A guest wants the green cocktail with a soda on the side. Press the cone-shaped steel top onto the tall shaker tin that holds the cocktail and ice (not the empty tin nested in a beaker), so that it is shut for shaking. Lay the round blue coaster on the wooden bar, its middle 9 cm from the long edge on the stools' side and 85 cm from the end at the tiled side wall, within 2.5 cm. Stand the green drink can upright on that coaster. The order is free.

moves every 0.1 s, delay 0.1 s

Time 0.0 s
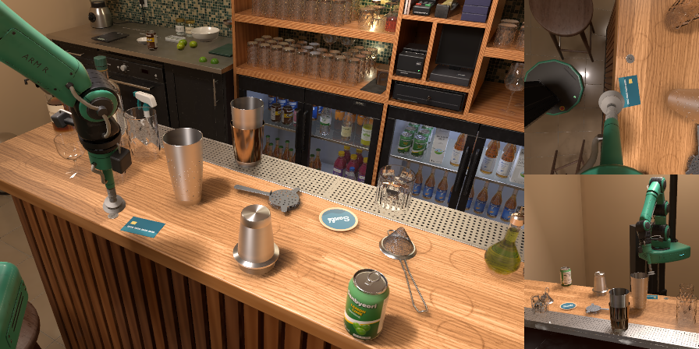C532 R425633432489596526539480590040e396515367

hold
R500497500
R500490500e500491500
R501482500e500482500
R501478500e500478500
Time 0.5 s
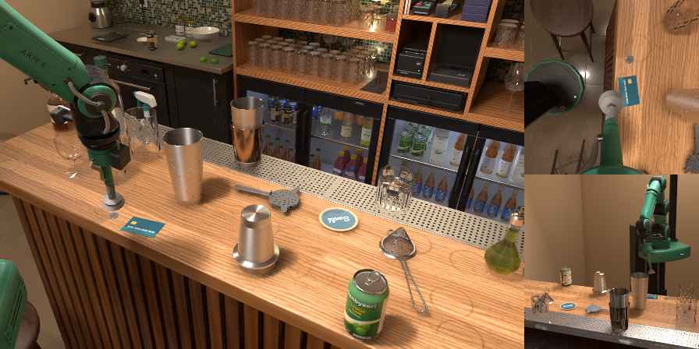C532 R425628432489596526539480590040e395511367

R501479500e500479500
R500484500e501482502
R500492501e502490502
hold
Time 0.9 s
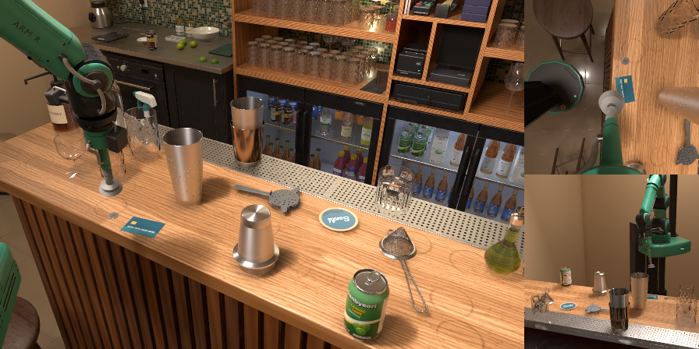C532 R425622432489596526539480590040e396504367

hold
hold
hold
R507499498501508499500
R514498496503516498500
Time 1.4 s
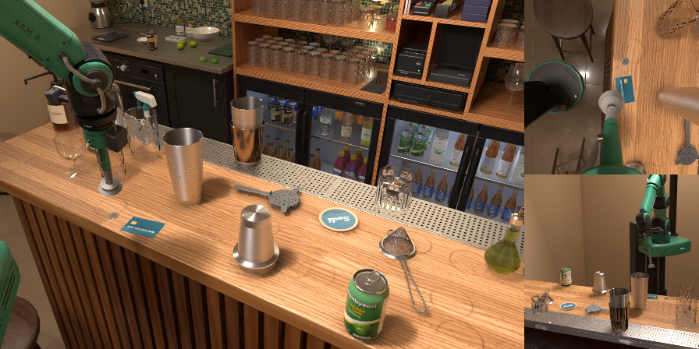C532 R425622432490596526540480590040e395504366

R516498494503519498500
R517498494503519498500
R517499495504519498500
R517498495504519498500
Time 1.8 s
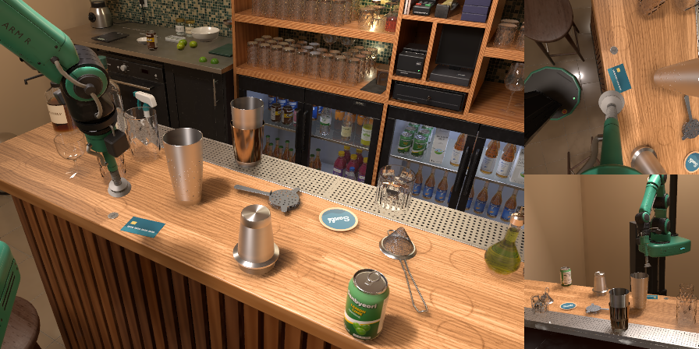C532 R432621430500595532561474575040e393503363

R516498495504519498500
R517498495505519498500
R517499495505519498500
R517498495505519498500
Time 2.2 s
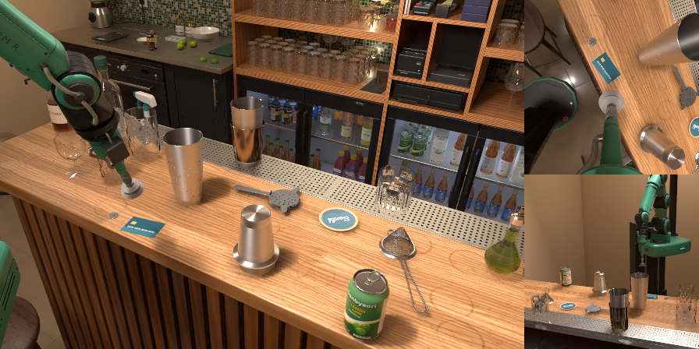C532 R438621428510592537577469556040e392503360

R517498495506519498500
R518498495506518498500
R518499495506518498500
R517499495506518498500
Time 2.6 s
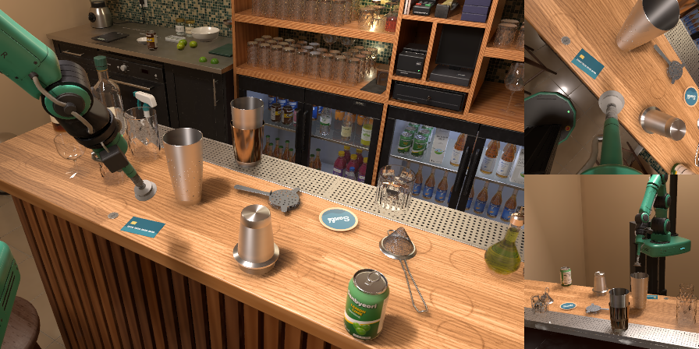C532 R446620426525588540589463527040e390503358

R517499495507519499500
R519498495507518499500
R524498492506517498500
R529498491505516498500
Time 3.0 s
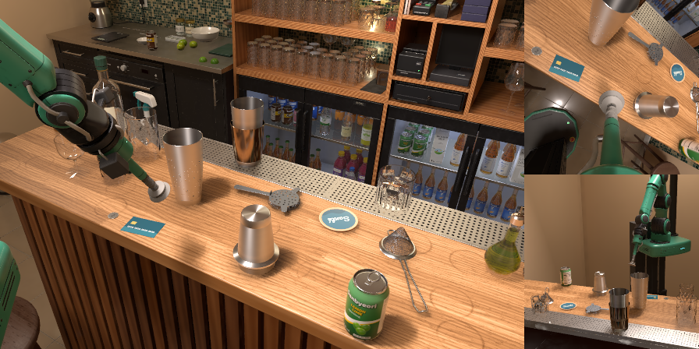C532 R453619423536584540592460500040e391503358

R529498492503512499500
R525499493501508500500
R522499493500506500500
R521498493500505499500
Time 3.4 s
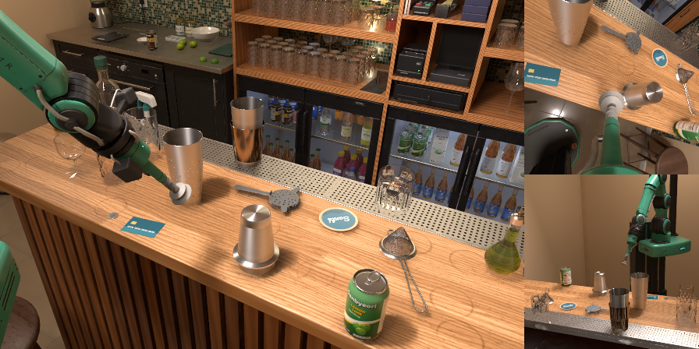C532 R464618420543582538590460483040e394503360

R522498493500505499500
R525498493500506499500
R527499491499506500500
R528498491499506500500
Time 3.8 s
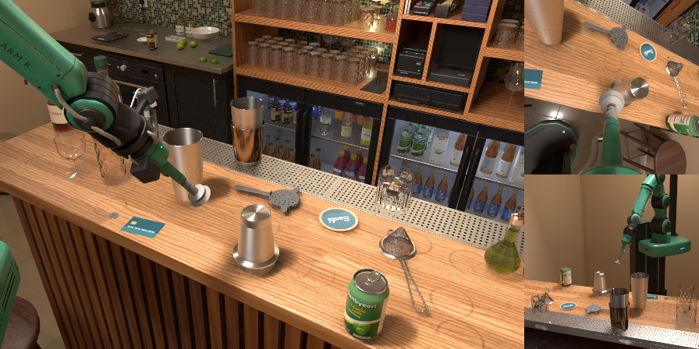C532 R474617417547582534588460476040e399503362

R527497492499506500500
R520498494499506500500
R510499497
R502500499
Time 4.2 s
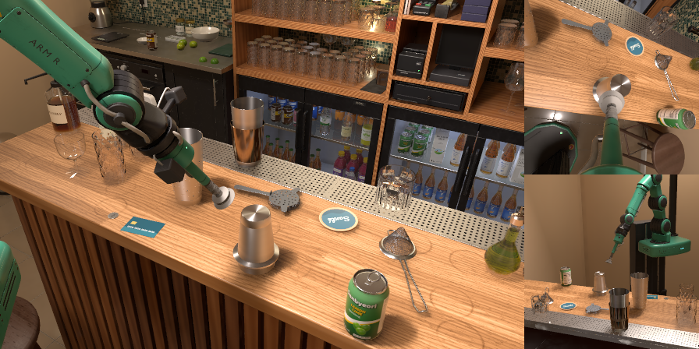C532 R483616414548582531587460470040e403504364

hold
hold
hold
R508503505497500503500
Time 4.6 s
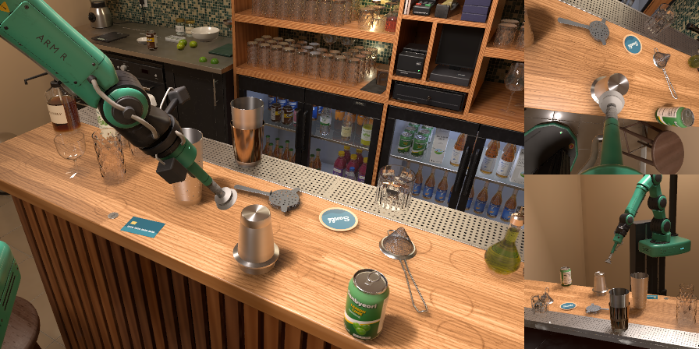C532 R483616413548582530587460470040e403504364

R517507509495500507500
R523514512493501511500
R522519512493501512500
R517522509494500509500
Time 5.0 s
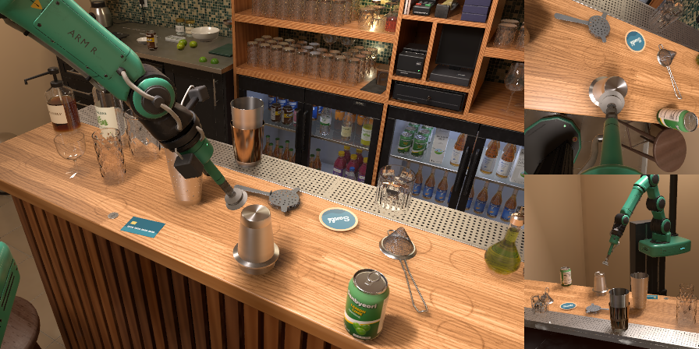C532 R490620417539589524591468472040e414509371

R511522506497500505500
R506519504499500502500
R503514503
R501507501
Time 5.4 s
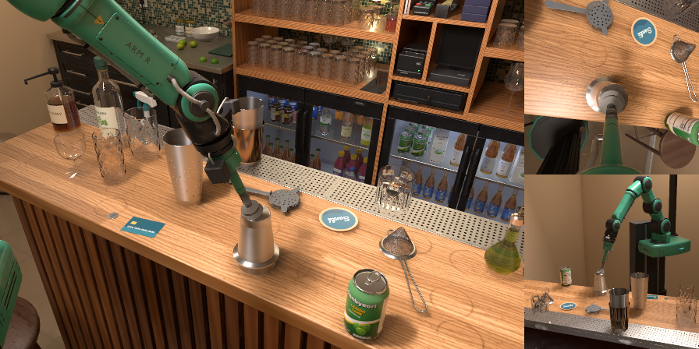C532 R495629420532593519593474473040e422514375

hold
hold
hold
R499500501500500500460
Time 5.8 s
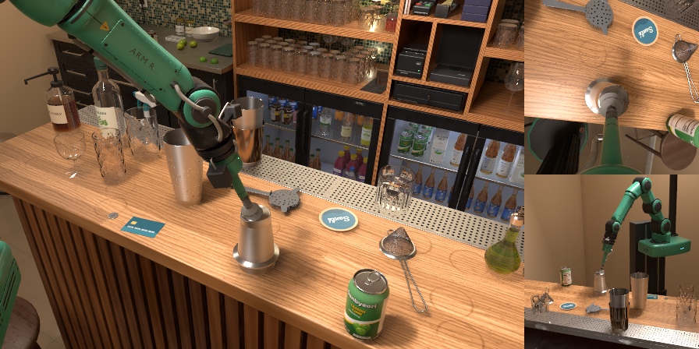C532 R495630420532593520593473473040e422514376

hold
hold
R500501500
hold
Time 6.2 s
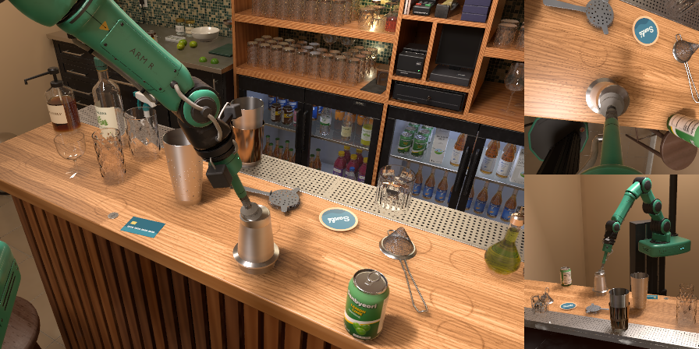C532 R494630419532593520593474473000e422514376

hold
hold
hold
R502500503
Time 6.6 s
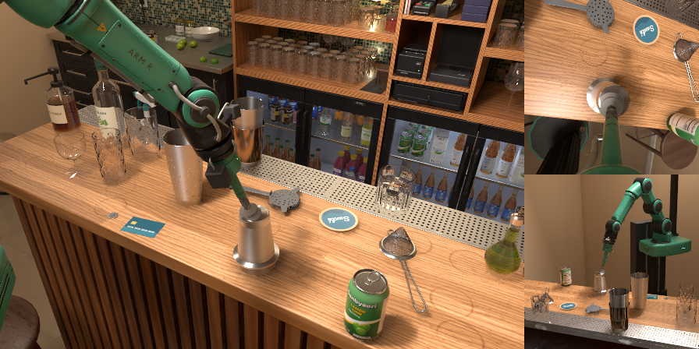C532 R495630419531593519593474474000e423515376

R501494502
R500487502
R500477502
R499470503
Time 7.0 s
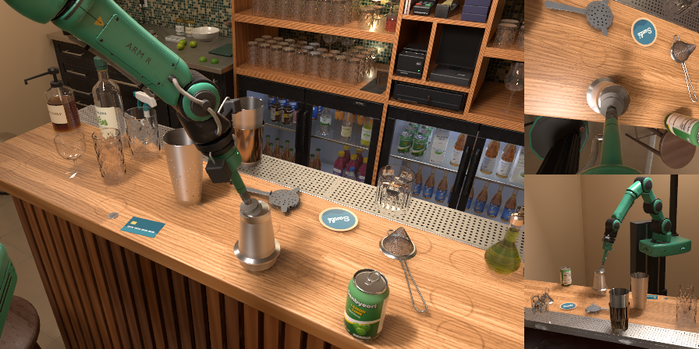C532 R495625419532593519593474473000e421513375

R496463507500498499500
R492458511500497499500
R485456518501495500500
R478458523501493500500
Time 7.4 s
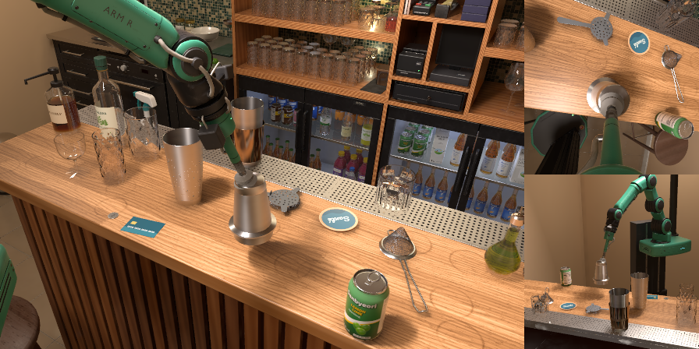C532 R491608423532593521594473477000e412508371

R471464529500491500500
R468470533500489500500
R469473537501489500500
R471473539501489500500
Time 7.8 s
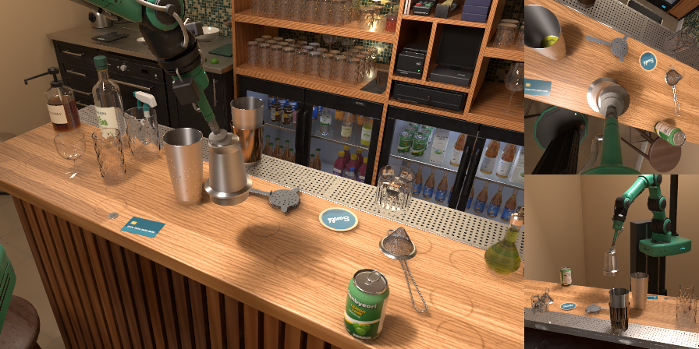C532 R477594436528593525596473491000e404505370

R473474541501489500500
R475474542501489500500
R479476542501490500500
R482479540501491500500
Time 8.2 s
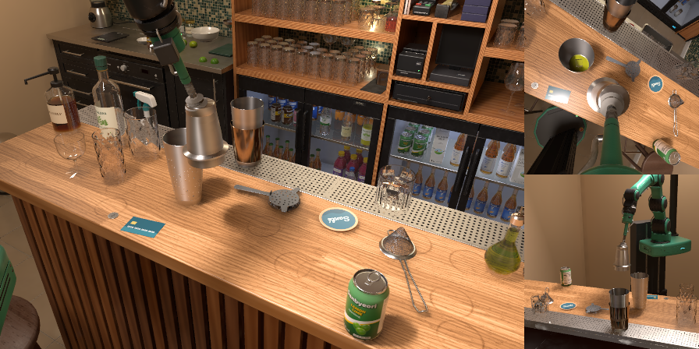C532 R466583452524593529596473506000e402506374

R485485537502492499500
R487491533502493499500
R490501526501495500500
R494510518500497501500
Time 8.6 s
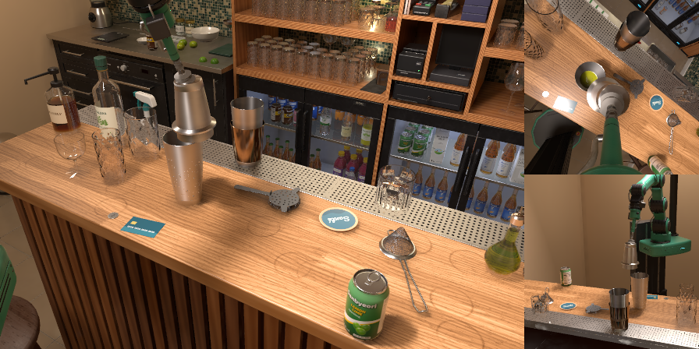C532 R460579465522592531595473515000e403508380

R499511510
hold
hold
hold
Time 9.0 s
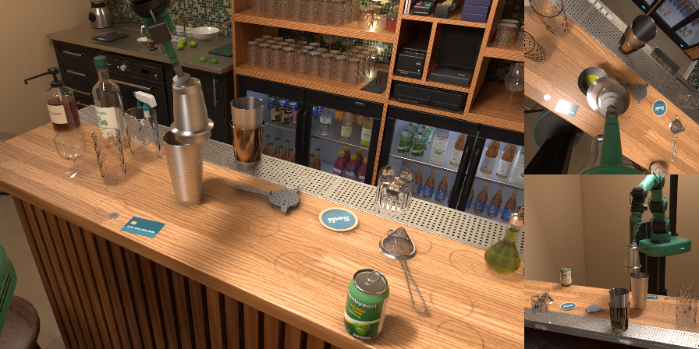C532 R460582467521593531595474516000e404509381

hold
R501500502501500499500
R498501506501499500500
R493502511501497500500
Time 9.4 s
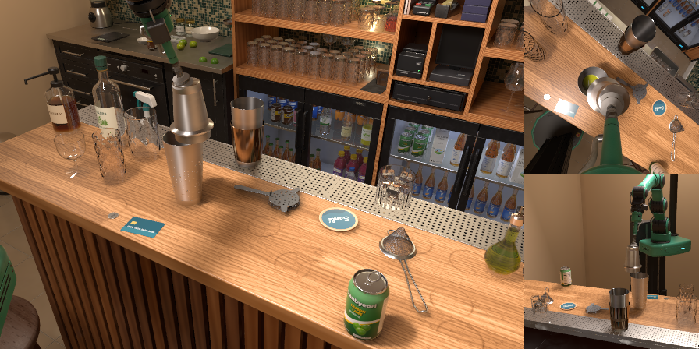C532 R459582467521593532595473516000e403508381

R490503516501496501500
R489504518501496501500
R490504516501497501500
R492504513501497500500
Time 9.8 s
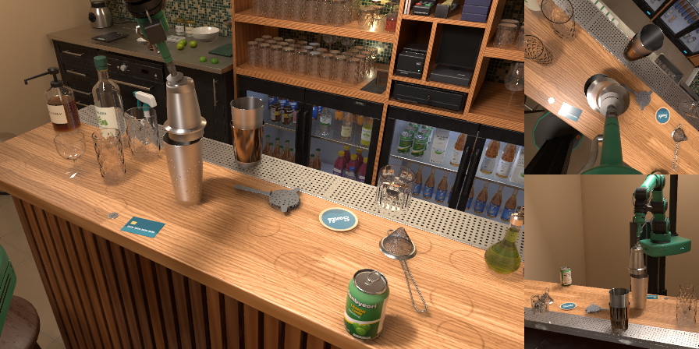C532 R454583473517593533594475522000e404510385

R496504509
hold
hold
hold
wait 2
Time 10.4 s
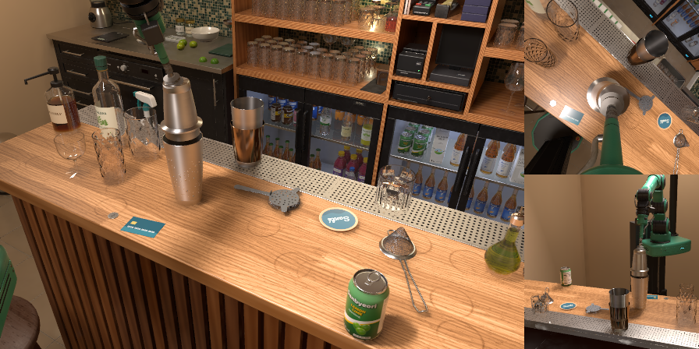C532 R453584475517593534594474523000e404510386

R502500504
hold
R502501504
hold
hold
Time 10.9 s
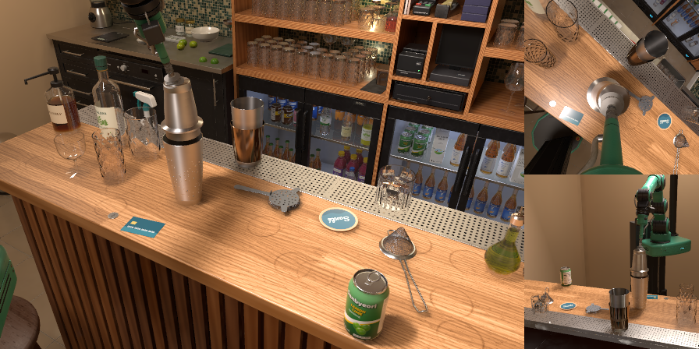C532 R453584476517593534594474523000e404511386

R500500500
R499501499
R500503500
R501506502
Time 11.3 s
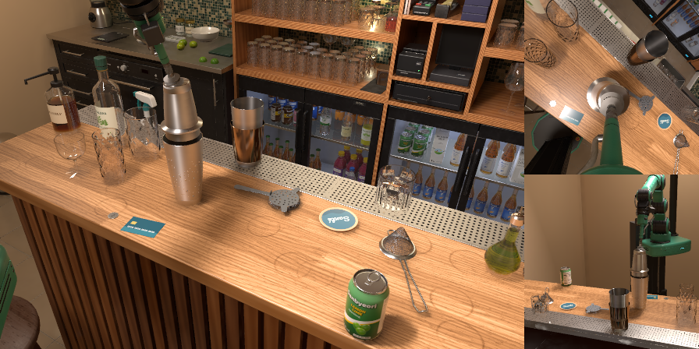C532 R453584475517593534594474523000e403510385

R502509502
R502510502
R501507502
hold
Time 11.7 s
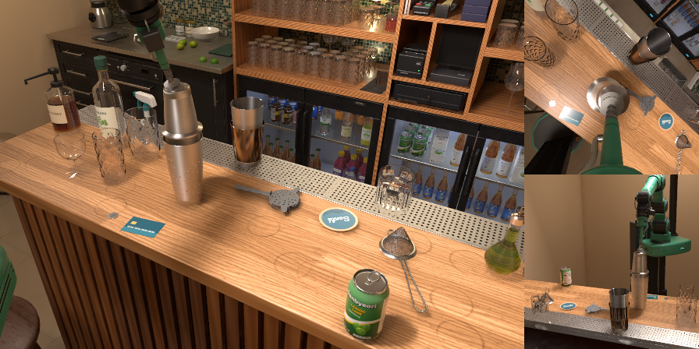C532 R453588475517593534594475523000e404510386

hold
hold
R502506503499500501500
R503511504498500502500
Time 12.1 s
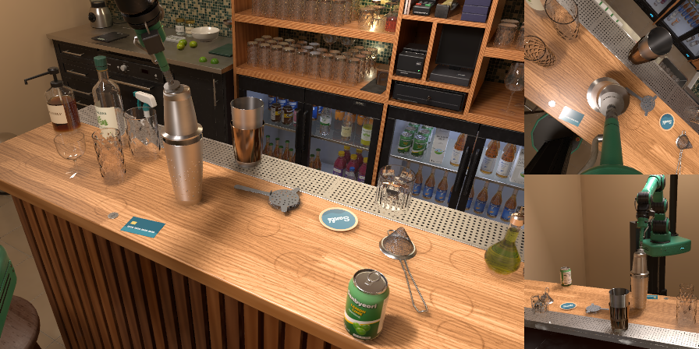C532 R453588475517593533594475523000e404510386

R503512505
R502509503
R501507501
R500509501
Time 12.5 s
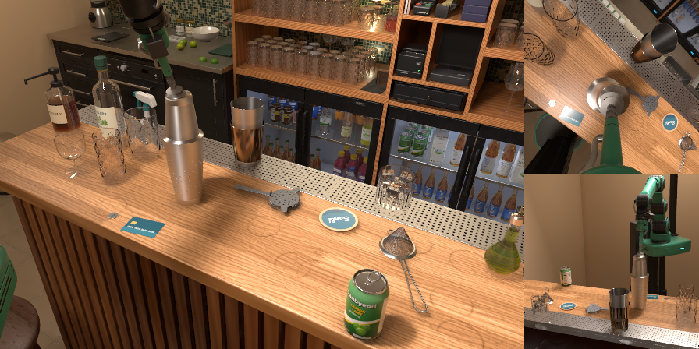C532 R453591476515594532594477523000e405512388

hold
R501508503
R501504502
R501499502
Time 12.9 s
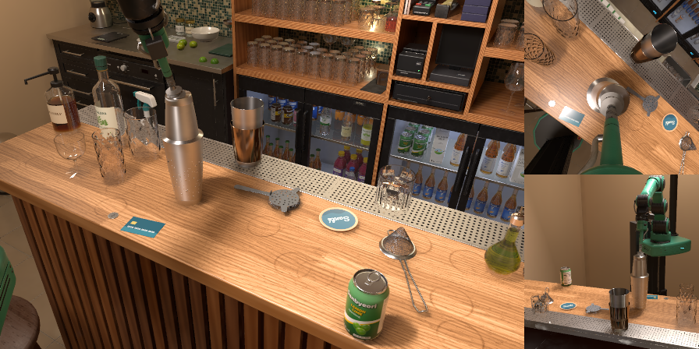C532 R453592476515594532594476523000e405512389

R501493502
R501488502
R501487502
hold
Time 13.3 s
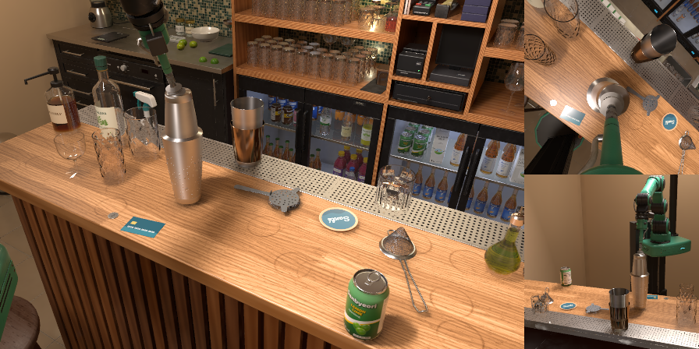C532 R453589476515594531594477524000e405512388

hold
R501498502
hold
R501502502
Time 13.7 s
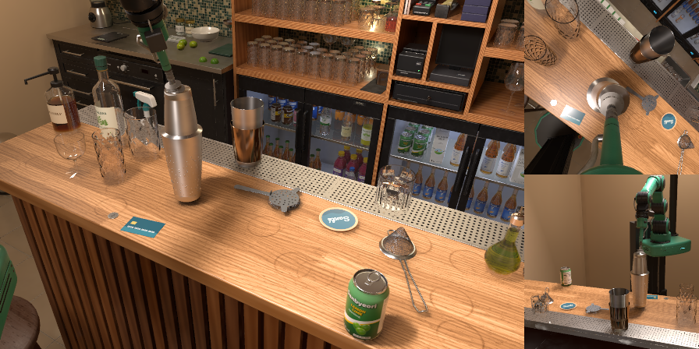C532 R453588476515594531594477523000e405512388

R501506502
R501508502500500500500
R502507502
R502505502
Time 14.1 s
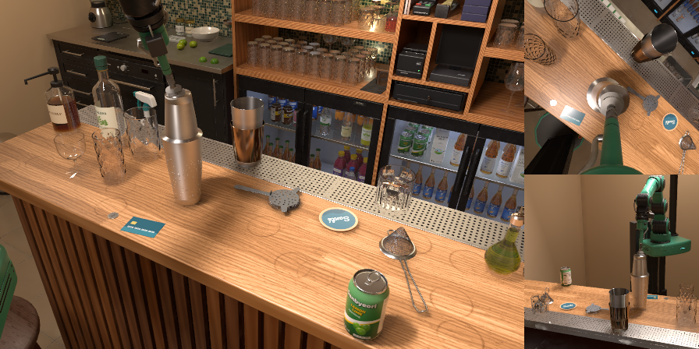C532 R453591476515594531594477524000e405512388

hold
hold
hold
R501504503500500500530
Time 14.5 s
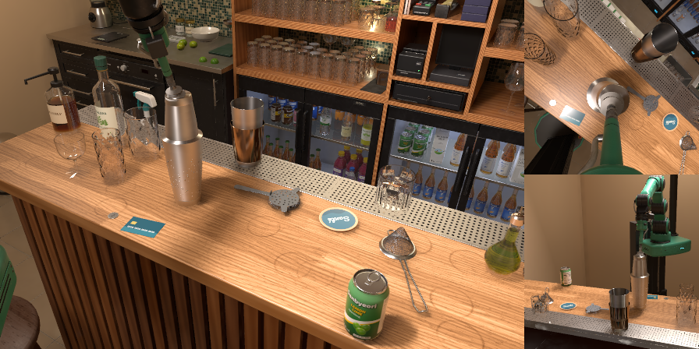C532 R453591476515594531594477524000e405512389

hold
hold
R502504502500500500500
R501501500
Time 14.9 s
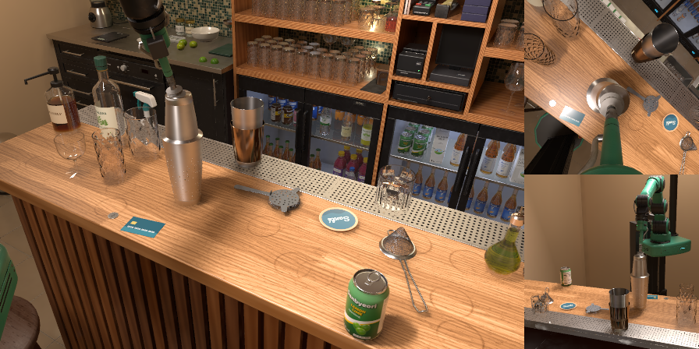C532 R454592477515594531594477524040e405512389

R498494496
R497489495
R499482493503501498500
R503475492506501496500
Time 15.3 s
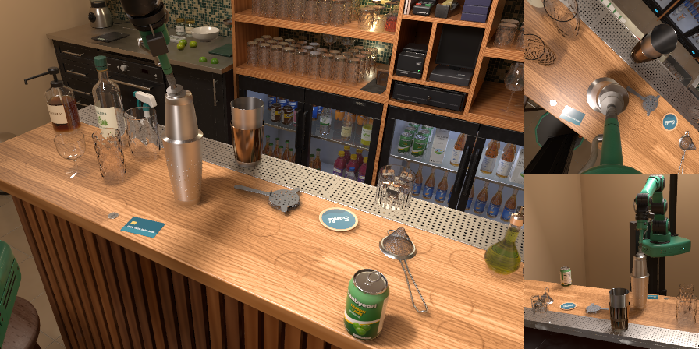C532 R453588475516593532594476523040e404510386

R513478486509504493500
R526488480511507492500
R535501477512509491500
R539512478513509490500
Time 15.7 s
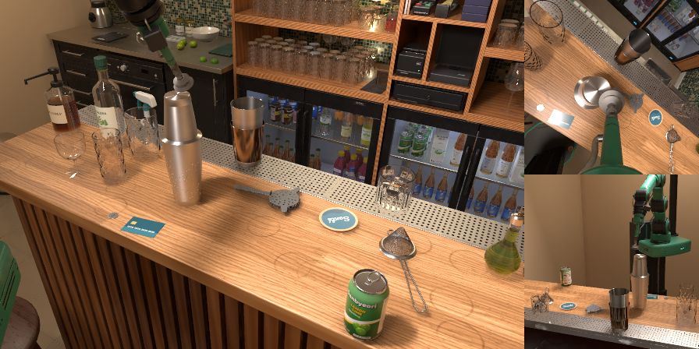C532 R463583468529585544592463510040e400505375

R541521480510509492500
R542525481507509494500
R543527482503510497500
R544528482501510499500
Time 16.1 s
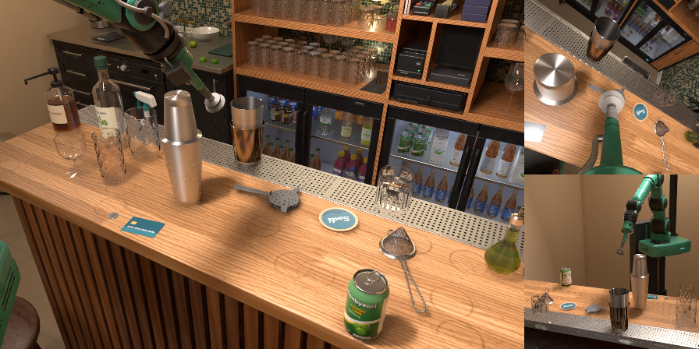C532 R480593460542577548589455494040e404506374

R546526484500509499500
R546527485500508499500
R547527486500508499500
R548527487500508499500
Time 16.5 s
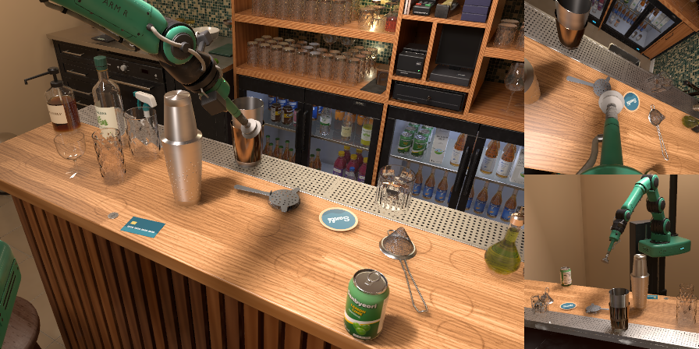C532 R499604454547577543588455483040e415512379

R547527489500507499500
R546528491500507499500
R543531492500506499500
R540535493500506500500
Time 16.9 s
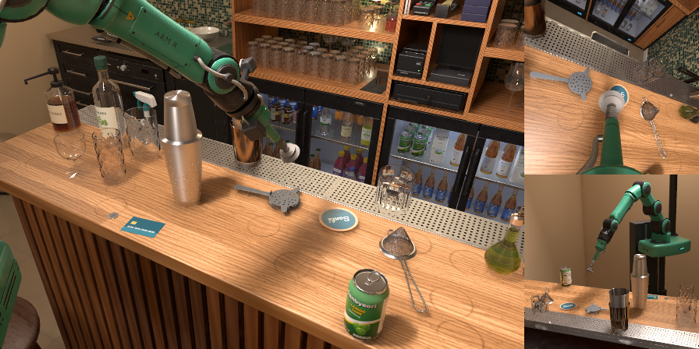C532 R517615451551577538586455476040e425519384

R534539493500505500500
R526540495501503499500
R517541496501502499500
R510537497
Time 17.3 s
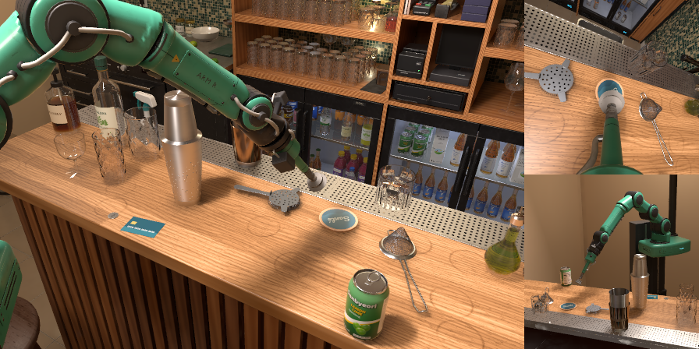C532 R531634448553577535585456471040e440535389

R505533498500501499500
R503527499
R500518500
hold
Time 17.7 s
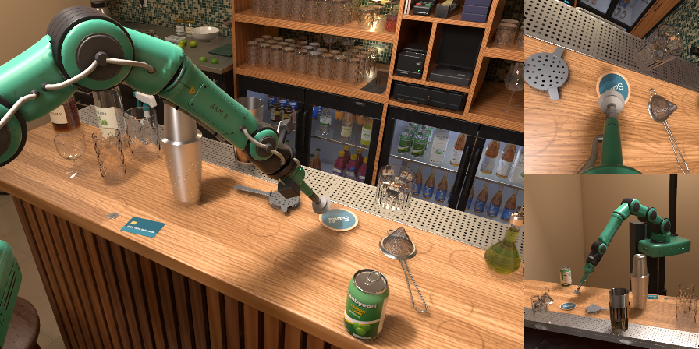C532 R533646448553577535584455470040e444543391

R499500499
hold
hold
hold
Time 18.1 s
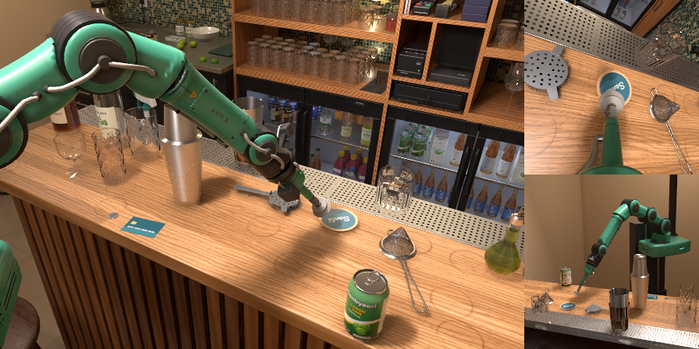C532 R533646448554577535584455470040e444543391

R498499500
R497498498
hold
R498498498
hold
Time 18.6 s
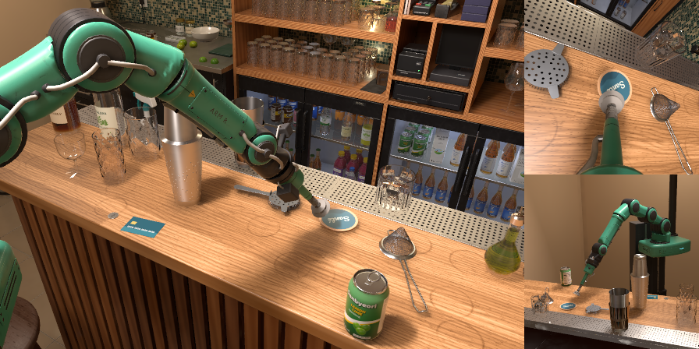C532 R532646447554577535584455470040e444542391

hold
R505505503497500504500
R511512506494500509500
R515518508492500513500
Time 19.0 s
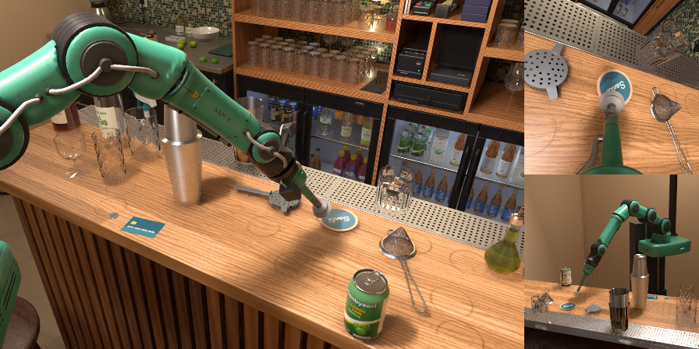C532 R534647448551580532586457471040e444544391

R515520508492501514500
R513520508493500510500
R510518507496500506500
R508514506
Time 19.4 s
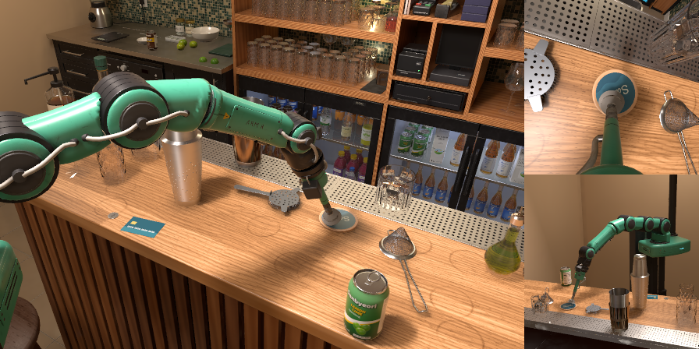C532 R541657452535591522592470475040e452571396

R506511504
R503508502
hold
R499502500500500499500
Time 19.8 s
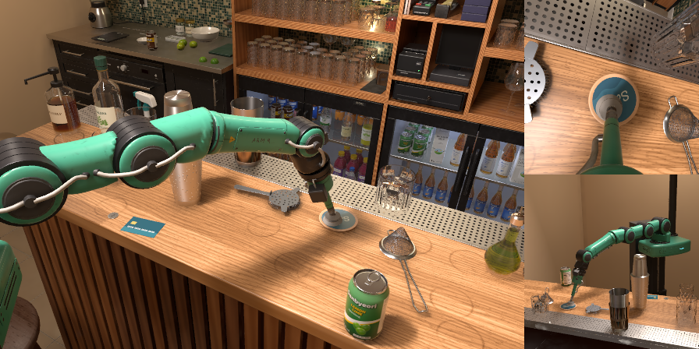C532 R542659453535591522592471475040e452583396

hold
hold
R499502499501500500460
hold
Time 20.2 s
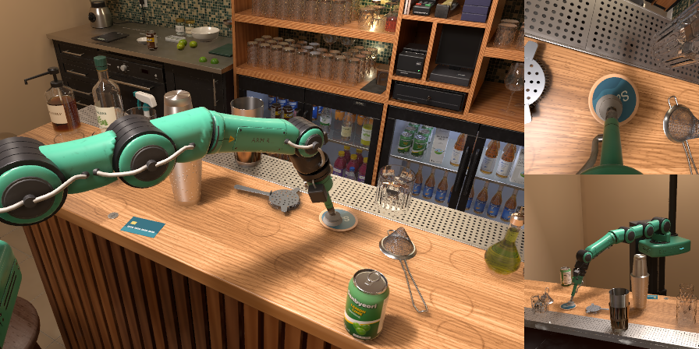C532 R543659453535591523592471474040e452582396

R499502499500500499500
hold
hold
R505502504
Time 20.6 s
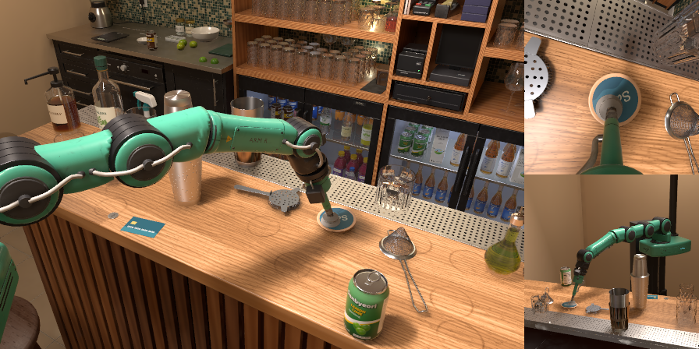C532 R541659452535591522592471475000e452582396

R508502506
R508497507
R507489505
R506478502500500501500
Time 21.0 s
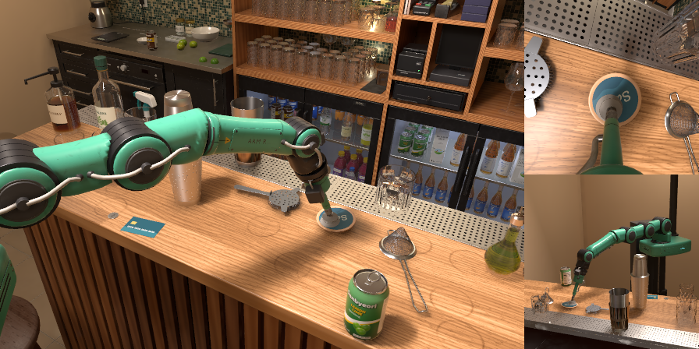C532 R541658452535591522592471475000e452581396

R504471497499501502500
R500472485497502504500
R497473473497503505500
R493482463497505505500
